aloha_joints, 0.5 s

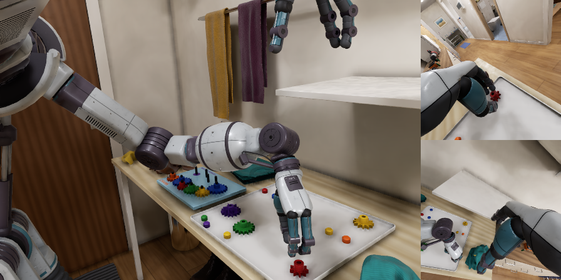R joints 127 77 -92 124 80 -80 48, 566 -353 525, 0 0 -100, 100 0 0, 119, tips 21 -14 152, 30 130 154, 6 130 155. L joints 55 0 -58 78 63 -74 -44, 563 -296 69, -1 -2 -100, 20 98 -2, 29, tips 21 -33 153, 34 -84 155, 9 -83 155. Torso joints 547. Camera 165 -845 518, 35 90 -26, 92 -38 -8
[0.956, -0.005, -1.011, 1.369, 1.092, -1.299, -0.769, 0.25, 0.021, -0.033, 0.153, 0.034, -0.084, 0.155, 0.009, -0.083, 0.155, 2.224, 1.352, -1.610, 2.169, 1.402, -1.405, 0.832, 1.00, 0.021, -0.014, 0.152, 0.030, 0.130, 0.154, 0.006, 0.130, 0.155, 0.547]

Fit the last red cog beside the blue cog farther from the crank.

[0.989, -0.030, -1.078, 1.313, 1.118, -1.230, -0.767, 0.25, 0.021, -0.033, 0.153, 0.034, -0.083, 0.154, 0.009, -0.083, 0.155, 2.221, 1.354, -1.611, 2.169, 1.402, -1.402, 0.831, 1.00, 0.021, -0.014, 0.152, 0.030, 0.130, 0.154, 0.006, 0.130, 0.155, 0.548]
